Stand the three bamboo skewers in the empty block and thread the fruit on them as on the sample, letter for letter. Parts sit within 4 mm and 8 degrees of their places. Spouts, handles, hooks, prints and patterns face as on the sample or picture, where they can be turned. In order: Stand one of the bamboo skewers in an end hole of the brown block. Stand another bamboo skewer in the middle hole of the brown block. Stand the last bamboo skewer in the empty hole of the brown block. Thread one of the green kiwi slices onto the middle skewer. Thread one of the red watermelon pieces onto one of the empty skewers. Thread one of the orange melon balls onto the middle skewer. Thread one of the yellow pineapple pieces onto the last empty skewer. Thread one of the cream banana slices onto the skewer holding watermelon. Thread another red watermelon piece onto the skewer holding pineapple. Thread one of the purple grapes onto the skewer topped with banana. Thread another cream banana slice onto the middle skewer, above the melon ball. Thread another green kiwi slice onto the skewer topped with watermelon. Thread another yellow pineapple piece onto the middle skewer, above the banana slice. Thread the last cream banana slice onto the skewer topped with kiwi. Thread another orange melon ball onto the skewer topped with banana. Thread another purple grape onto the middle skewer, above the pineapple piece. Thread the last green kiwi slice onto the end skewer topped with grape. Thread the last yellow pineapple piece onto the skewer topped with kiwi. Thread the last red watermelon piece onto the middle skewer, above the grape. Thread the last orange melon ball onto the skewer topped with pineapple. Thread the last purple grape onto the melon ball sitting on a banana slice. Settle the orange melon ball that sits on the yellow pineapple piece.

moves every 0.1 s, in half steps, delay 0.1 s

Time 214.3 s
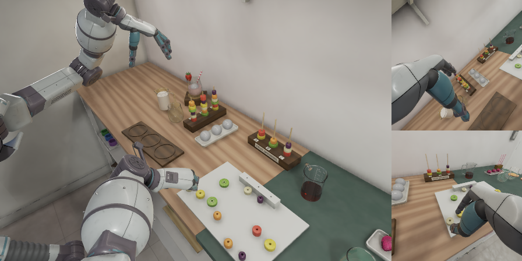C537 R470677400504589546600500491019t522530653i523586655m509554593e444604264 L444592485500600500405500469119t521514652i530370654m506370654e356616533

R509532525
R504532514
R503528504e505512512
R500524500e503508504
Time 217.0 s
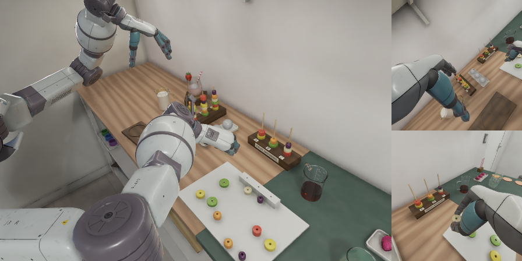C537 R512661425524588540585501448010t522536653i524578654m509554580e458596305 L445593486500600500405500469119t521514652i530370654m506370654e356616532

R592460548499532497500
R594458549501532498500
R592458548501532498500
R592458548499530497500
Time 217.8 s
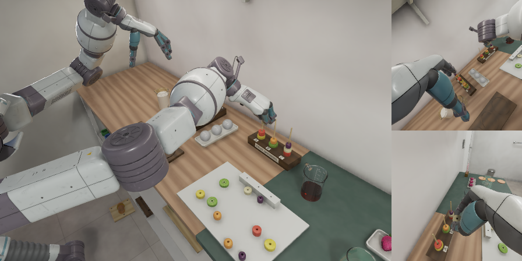C537 R548645444537589527557501418009t521537653i524578654m509556579e456594352 L445593486500600500405500469119t521514652i530370654m506370654e356616533

hold
Rt504521494i503479493m500500499
Rt503514497i501486496
Rt503510498i501490497
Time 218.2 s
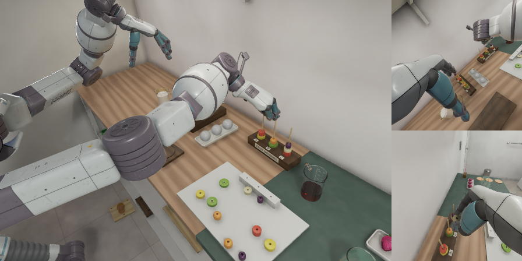C537 R551643445539588525554500416009t522537653i524578655m509556579e454594357 L445593486500600500405500469119t522514652i530370654m506370654e356616533

Ri501490497
R502500501t501511497
hold
hold
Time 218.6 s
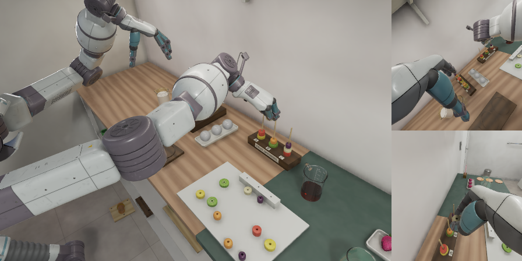C537 R551643446540588525554500416011t523536653i523578654m509556578e454594357 L445593486500600500405500469119t521514652i530370654m506370654e356616533

hold
R519506510
R536510521
R535512523t501512497i502489497
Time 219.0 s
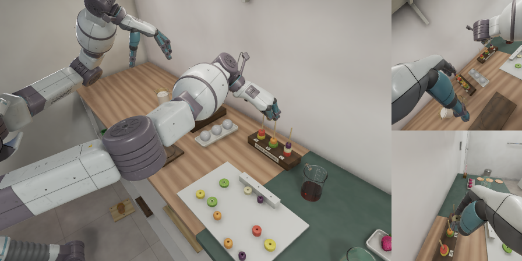C537 R553643446540588526554500416010t523536653i523578655m509556578e454595359 L445592485500600500405500469119t522514652i530370654m506370654e356616533

R523512517498500499500t501515496i502486496
R512512507t501517495i503483495
R504510502t500511497i501490497
R501510498
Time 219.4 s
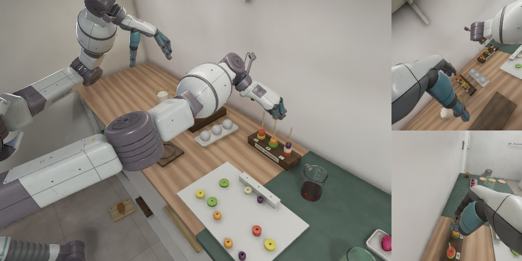C537 R558646450539589525554500416010t523536653i524578655m509556578e451598369 L445593486500600500405500469119t521514652i530370654m506370654e356616533

R500512500
R500514500
R500510500
R500508500t501512497i502488497
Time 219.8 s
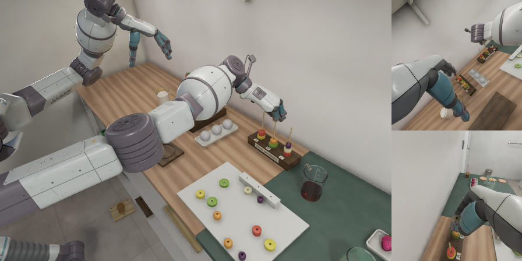C537 R558648449540588525554499416010t523536653i523578654m509556578e451599368 L445593486500600500405500469119t521514652i530370654m506370654e356616533

Rt501514496i502486496
Rt501517496i502483495
Rt501519495i503481494
Rt502523493i504477492
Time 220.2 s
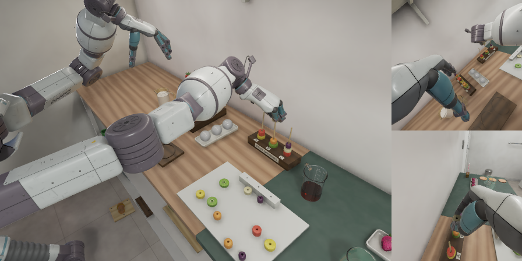C537 R558648449540588525554499416010t523537653i523578654m509556578e451599368 L444593486500600500405500469119t521514652i530370654m506370654e356616533

R500506500t502524492i504476491
hold
R501508498
R503508499
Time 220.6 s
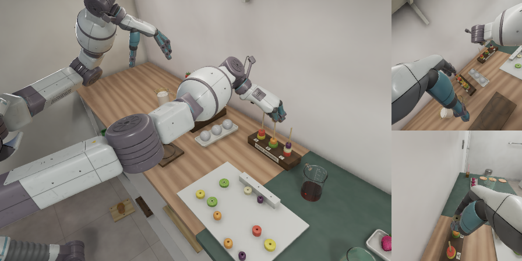C537 R558649449540588525554499416009t523537653i523578654m509556578e451600368 L444593486500600500405500469119t521514652i530370654m506370654e356616533

R502510501
hold
R500508500
R500508500
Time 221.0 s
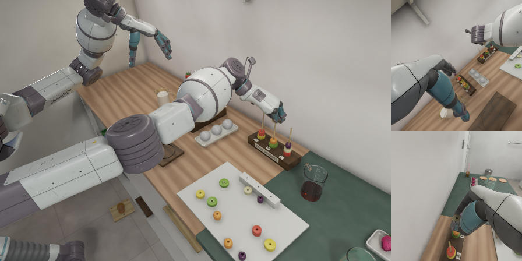C537 R558649449540588525554499416009t523537653i523578654m509556578e451600368 L444593486500600500405500469119t522514652i530370654m506370654e356616533

hold
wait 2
R500502500t501512497i502488497
R500500500t500501500i500499500
Rt500499500i500501500
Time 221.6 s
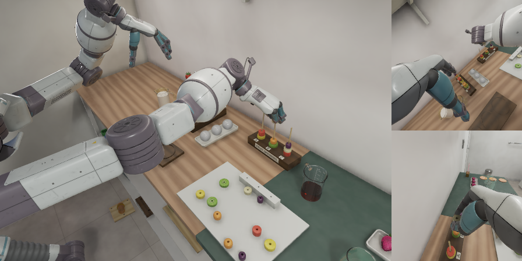C537 R558650449540588525554499416010t523537653i523578654m509556578e451600368 L445593486500600500405500469119t521514652i530370654m506370654e356616533

R502500501
Rt500499500i500500499
R499496502i500501500
R496482500t500497500i499503500
R493468501
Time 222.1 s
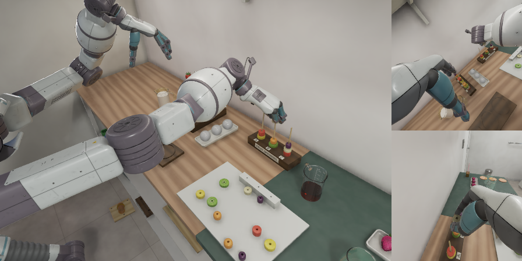C537 R558650450540588525554499416013t522534653i523580654m509556578e451600368 L445593486500600500405500469119t522514652i530370654m506370654e356616533

R494474499m500499502
Ri500502500m500499507
R500500500t499499500
Rm500500507
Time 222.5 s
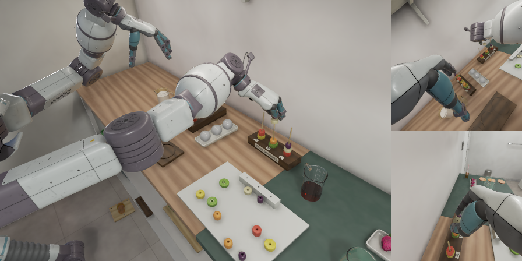C537 R557645449540588525554499416017t522532653i523583654m509555580e451597367 L444592486500600500405500469119t521514652i530370654m506370654e356616533

Rt499502500i500499500m499500509
R497500496t499506500i500496500
R495498493t500509500i501492500
R495498493t500510500i501490500m500500502
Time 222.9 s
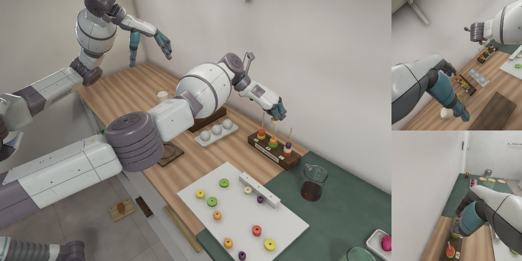C537 R557645449540588525554499416015t521533653i523583655m508554591e451597367 L445593486500600500405500469119t521514652i530370654m506370654e356616533

Rt500503499i500497499
R500504500t501511497i502490497m500500497
R502508501t500501500i500499500m500501500
R500516500t500501501m500500501
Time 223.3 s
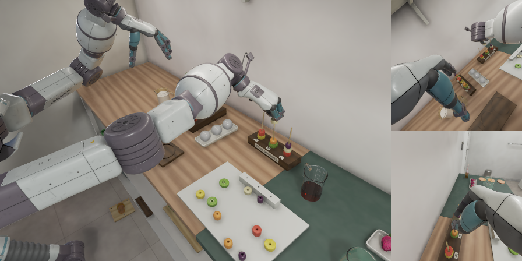C537 R556645448540588525554499416002t522542652i524574653m508554592e452597365 L445593486500600500405500469119t522514652i530370654m506370654e356616533

R500520500i499502502m500500502
R500522500t500502500i500498500
R500520500t501513496i502488496m500500497
R500516500t502523492i504479492m500499496
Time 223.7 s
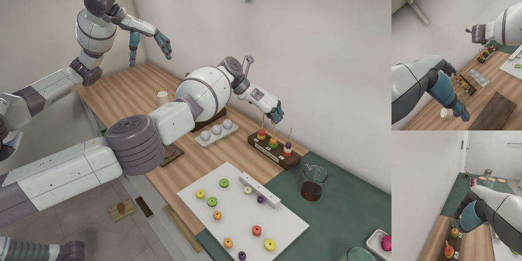C537 R556648448540588525554499416000t522544653i524573655m508554593e452599365 L444592486500600500405500469119t521514652i530370654m506370654e356616533

Rt501518494i503484494
R502506501t501516495i502485495m500500496
Rt500513496i501487496m500500496
R502508501t500508497i501491497m500500496
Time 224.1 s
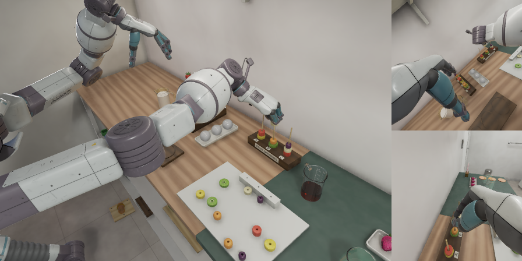C537 R556650448540588525554499416000t522547653i525571654m508554589e452599365 L445593486500600500405500469119t521514652i530370654m506370654e356616533

R502522501t500505498i501494498m500500496
R503540499t500503499i501497499m500500496
R503562499t500502499i500499499m500500496
R504576500t500501500m500501498
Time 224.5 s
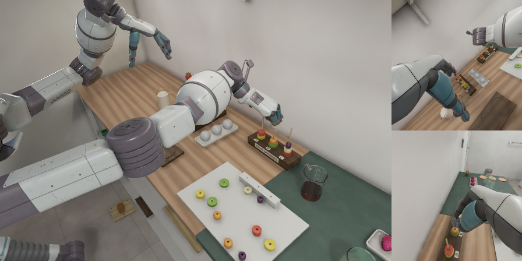C537 R556653449540588525554499416000t522546652i525571654m509554583e452601365 L444592486500600500405500469119t521514652i530370654m506370654e356616533

R504578500i499500500m500501501
R504568500t499504499i500496499
R503550499t500508498i501493498m500500501
R502536501t500508497i501492497m500500498
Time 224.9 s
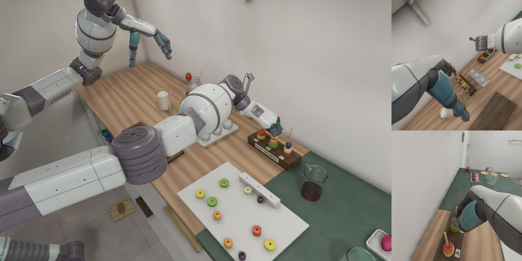C537 R557666448540588525554499416000t523547653i524571654m509555583e452608366 L444593486500600500405500469119t521514652i530370654m506370654e356616533

R500522500t499506498i501494498m500501497
Rt499505498i501495498
R504522502t499506498i501494498m500501498
Rt499507498i501493498
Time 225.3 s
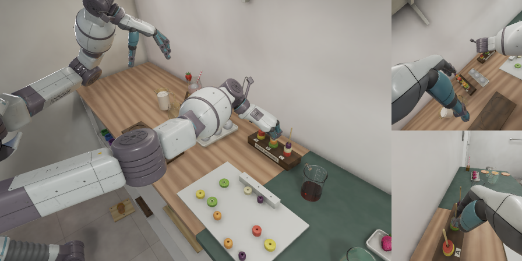C537 R557668448540588525554499416000t524547652i525571654m509556580e452609366 L444592485500600500405500469119t521514652i530370654m506370654e356616533

R502520501t499508498i501492498m500500499
R502514501t498505498i500495498m500499502
R502506501t498498500i500501500m500496506
R504500502t498492501i499506501m500499511
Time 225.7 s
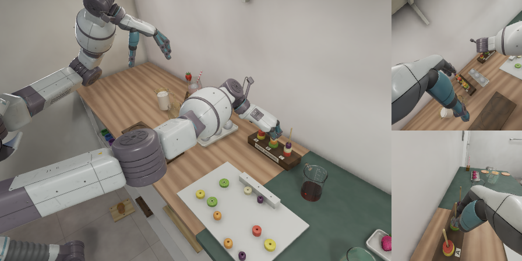C537 R557668448540588525554500416000t524547652i525571654m509556579e452609366 L444592485500600500405500469119t521514652i530370654m506370654e356616533

R501494503499500502500t498491501i499507501m500500507
R499482502t498491501i499507501m500500504
R499468502t498495500i499502500m500500503
R500444500t499499500m500500503
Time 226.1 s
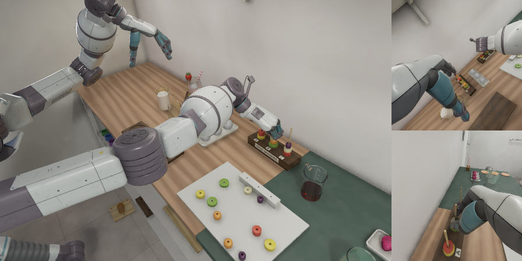C537 R557667448539589525554500416007t522538653i524578655m509554589e452608366 L445593486500600500405500469119t521514652i530370654m506370654e356616533

R500426500t500501500m500500503
R500414500m500501502
R498418499
R500434500
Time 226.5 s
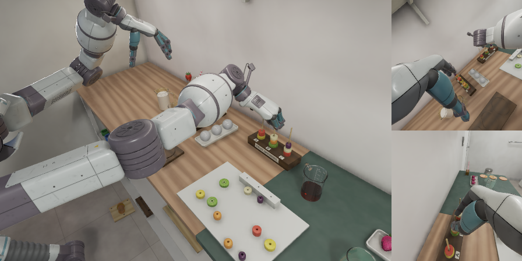C537 R557653448539588525554500416008t521538653i523578655m509554592e452601366 L445593486500600500405500469119t521514652i530370654m506370654e356616533

R500456500
R502480501
hold
hold
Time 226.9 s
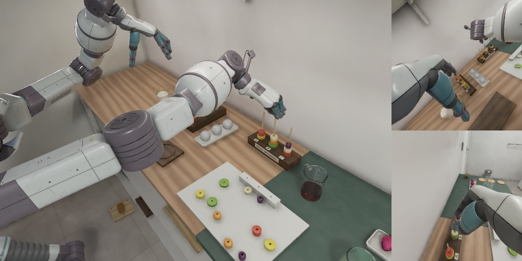C537 R557643448539588525554500416008t521538653i523578655m509555593e451596366 L444593486500600500405500469119t521514652i530370654m506370654e356616533

hold
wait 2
R498500499
hold
hold
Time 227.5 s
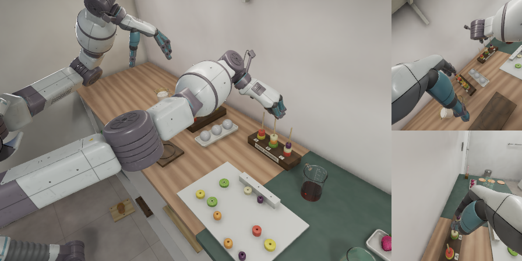C537 R557643448539588525554500416008t521538653i523578655m509555593e451596366 L445593486500600500405500469119t521514652i530370654m506370654e356616533

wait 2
Rt500496501i500506501
Rt499481503i498522503
Rt500465502i498538501
Rt501459499i499540498
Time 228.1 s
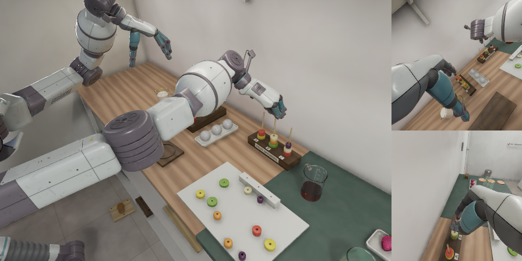C537 R557643448539588525554500416017t521533654i523585656m509555593e451596366 L445593486500600500405500469119t521514652i530370654m506370654e356616533

Rt501467496i500530495
Rt500479496i500516496
hold
hold
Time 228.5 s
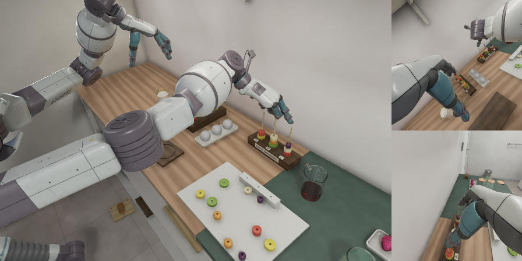C537 R557643448539588525554500416082t521488652i522627654m509555593e451596366 L445593486500600500405500469119t522514652i530370654m506370654e356616533

hold
R489502492499496502500t500503501i500496501
R476504481499492502500t500506502i500493502
R466508471496490503500t500509501i500490501
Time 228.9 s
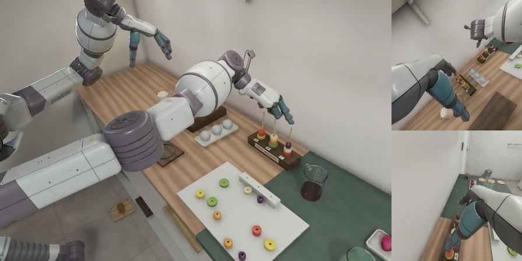C537 R556643448539589525555500417082t521488652i521625654m509555593e453595361 L445593486500600500405500469119t521514652i530370654m506370654e356616533

R461514466496490503500t500511501i500492500
R453520464497490505500t500511500i500492499
R447526459497488505500t500510499i500492499
R444530457497488505500t500510500i500491500
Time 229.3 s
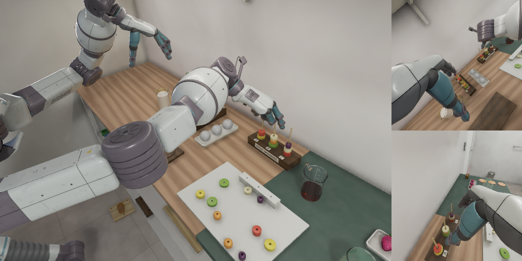C537 R548646442536590526560499420065t521499654i522614655m509555593e456594349 L445593486500600500405500469119t522514652i530370654m506370654e356616533

R444534457497490505500t500509499i500490496
R447536459497490505500t500509495i501489490
R447538459495490506500t501511488i502490485
R447540459495490506500t502510484i503491484
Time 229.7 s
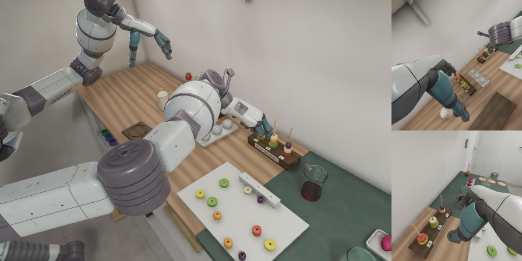C537 R537652433532591527566499425046t522511652i522601651m509555593e459594333 L445593486500600500405500469119t522514652i530370654m506370654e356616533

R447540459495488504500i501497492
R447540459497488505500t501505490i501496495
R447538459496488507500t501502497i500501500
R447538459495488506500t500505498i500496499m500500499
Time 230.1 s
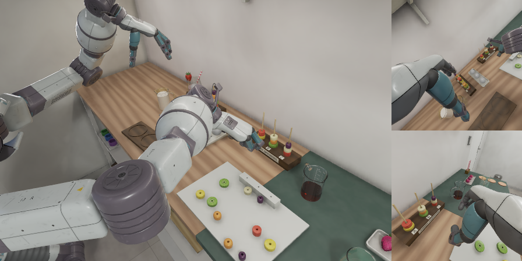C537 R526660425528592526572498431031t524522636i524593636m509555593e459596320 L445593486500600500405500469119t521514652i530370654m506370654e356616533

R449538460495488504500t500500499i500500499m500499500
R448538461495488504500t500503498i500498499
R448538461497488505500t501505498i501495498m500500499
R448538461496488507500t500499500i500499500m500501500
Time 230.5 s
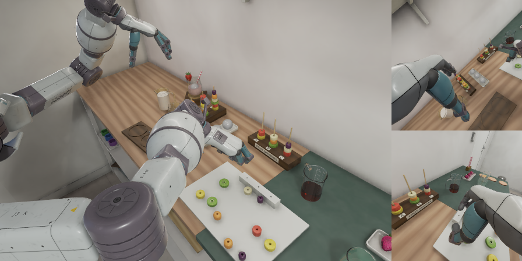C537 R515668417523594526578498437027t524525633i525591635m509554593e459598309 L445593486500600500405500469119t521514652i530370654m506370654e356616533

R451538461495488506500t500501500i500499500
R455532465495490504500t500499501i500502501m500500501
R461528471498492504500
R471522478498494504500
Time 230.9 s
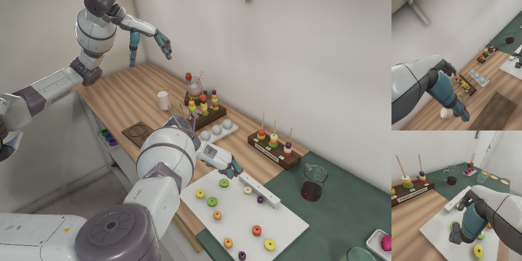C537 R504675409518595525583499444024t524527633i525589635m509555593e457600299 L445593486500600500405500469119t521514652i530370654m506370654e356616533

R477518483498494504500
R487510491
hold
hold
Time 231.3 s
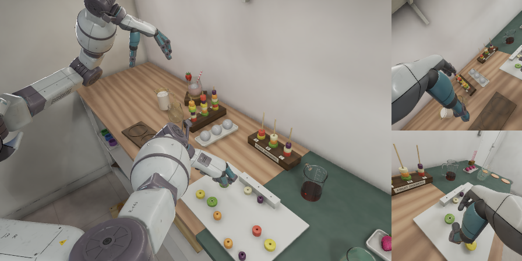C537 R499679405515596525585500447025t524527634i525589635m509555593e456602295 L445593486500600500405500469119t522514652i530370654m506370654e356616533

hold
R510510507e502494513
R518520514e505502521
R522532518498502499500
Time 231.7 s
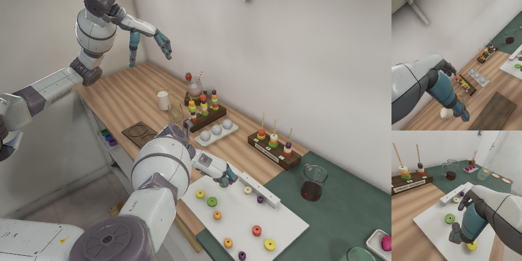C537 R500680406515596524585500447025t524527634i525589635m509555593e457602295 L445592485500600500405500469119t522514652i530370654m506370654e356616533

R520538517
R517536511
R508534506
R504528502
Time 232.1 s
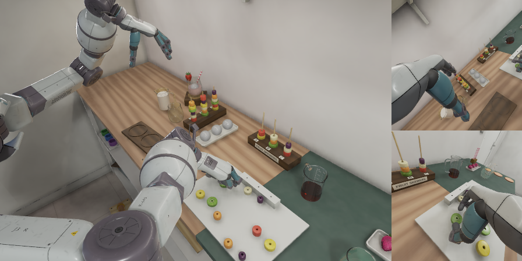C537 R504687409515596523584500446025t524527634i525589635m509555593e458605300 L445593486500600500405500469119t521514652i530370654m506370654e356616533

R500524500
R500514500
R500506500
hold
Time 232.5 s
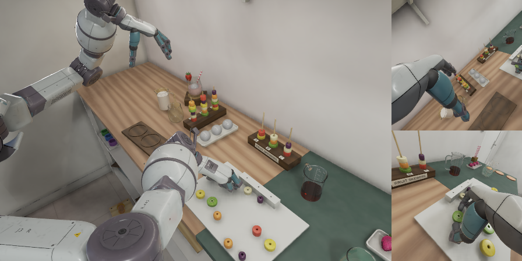C537 R504691409516596524584500446025t524527633i525590635m509555593e458608301 L444593486500600500405500469119t521514652i530370654m506370654e356616533

hold
R501504498t500504500i500497500
R499502497t500505500i500495500
hold
R501502498i500495500
Ri500495500
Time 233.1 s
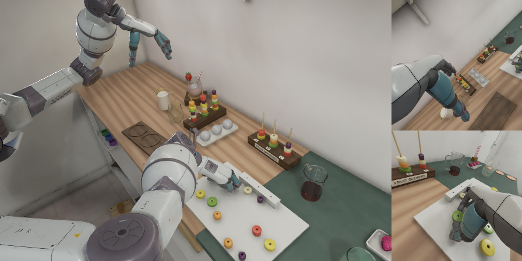C537 R504691409516596524584500446018t525531633i525585635m509555593e458608301 L445593486500600500405500469119t522514652i530370654m506370654e356616533

Rt499500500i500499500
Rt500501499i501497499m500500499
Rt500506498i501493497m500499496
R500494500t501510496i502489495
R500484500t500508498i501492497m500500496
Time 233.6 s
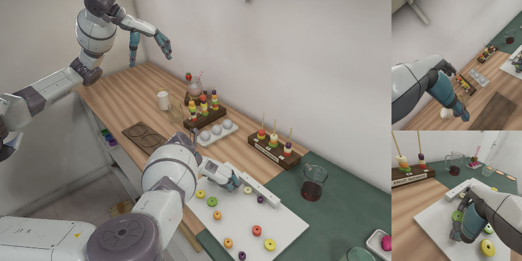C537 R504691409516596524584500446016t525532633i526582635m509554592e458608301 L445593486500600500405500469119t522514652i530370654m506370654e356616533

R500472500t500506499i501493499m500500496
R500470500t500504499i501495499m500500496
R500480500m500500496
Rm500500496
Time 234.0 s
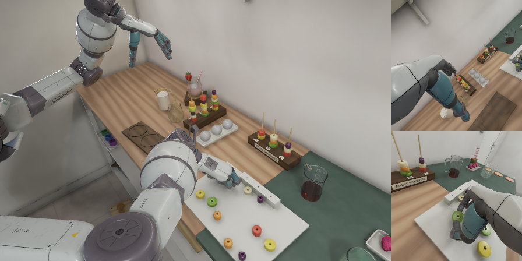C537 R504687409516596524584499446015t524533633i526582635m509554586e458606300 L445593486500600500405500469119t522514652i530370654m506370654e356616533

Rm500500496
hold
R501496503m500501497
R510482512
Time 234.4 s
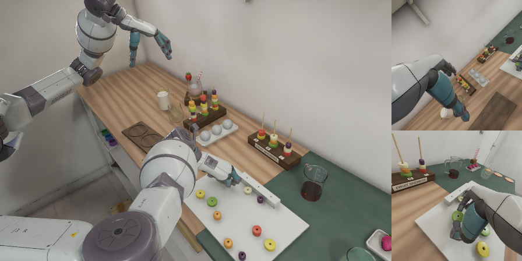C537 R504686409516596524584499446015t525533633i526582635m509554582e458605300 L445593486500600500405500469119t521514652i530370654m506370654e356616533

R521464525
R536442539m500501498
R548424550
R553414557e503460554
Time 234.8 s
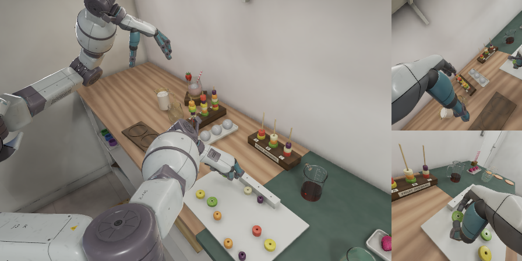C537 R509677414516596524584500446016t524533633i526582635m509556579e459601307 L445593486500600500405500469119t522514652i530370654m506370654e356616533

R553414557e502458557
R554418560e501462564
R559422565501498498500t501505498i501494498
R565434570t501506498i501492497
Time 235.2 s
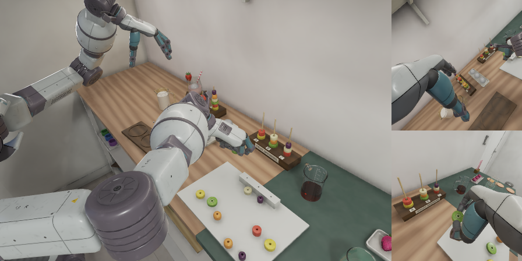C537 R519662425515596523584500446016t525533633i526582635m509556578e459594316 L445592486500600500405500469119t521514652i530370654m506370654e356616533

R571446576t501508497i501491496
R575460580t501509497i502490496
R576474583t501510496i502489496
R578486584t501511496i502488496
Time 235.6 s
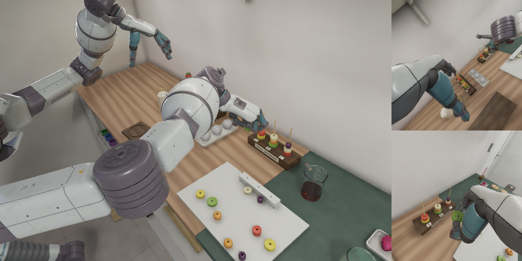C537 R533650440514596524585500447015t525533633i526582635m509556578e458591335 L445593486500600500405500469119t522514652i530370654m506370654e356616533

R574494579
R560500563i502488495
R540502544
R521502520
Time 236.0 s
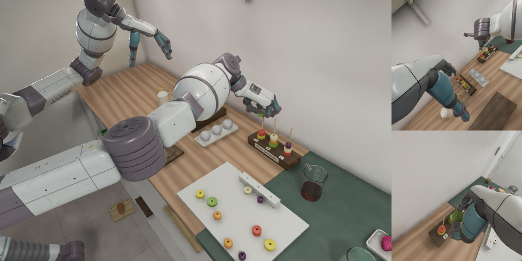C537 R548648456514596523585501447015t525533633i526581635m509556578e453595360 L445593486500600500405500469119t522514652i530370654m506370654e356616533

hold
Rt501510497i501490496
R501502498t500506498i500494498
R501502503t500504498i500495498
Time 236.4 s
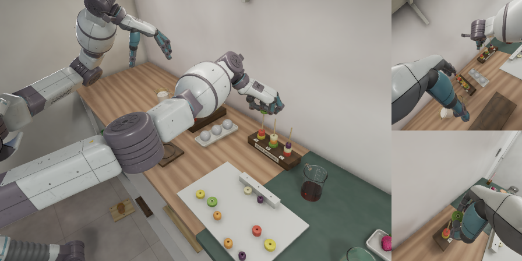C537 R550648458515596524585500447015t525533633i526581635m509556578e452596365 L445593486500600500405500469119t521514652i530370654m506370654e356616533

R502506514503500504500
R501508523505500507500t501506498i501494498
R500510525
R501510519
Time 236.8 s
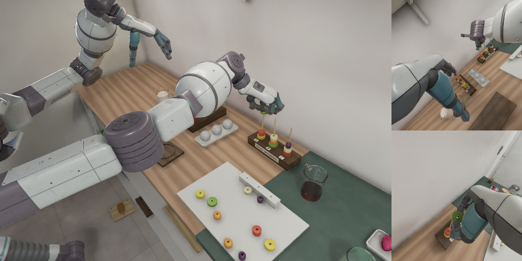C537 R550649461513596526585503447015t525533633i526581635m509556578e451598368 L445593486500600500405500469119t522514652i530370654m506370654e356616533

R500510509
R501510503
R501512498
R501514498502500501500
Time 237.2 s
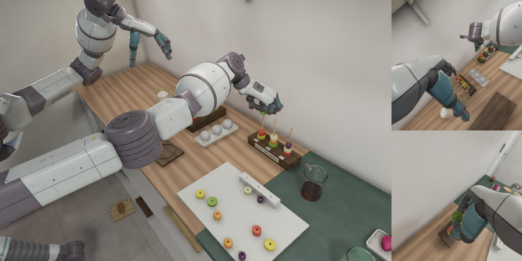C537 R550651463512596526585503447015t525533634i526581635m509556578e450599371 L445593486500600500405500469119t521514652i530370654m506370654e356616533

R500516500t500507497i501493498
R500516500t500509497i501492498
Rt500510496i501491498
Rt500512495i501490497
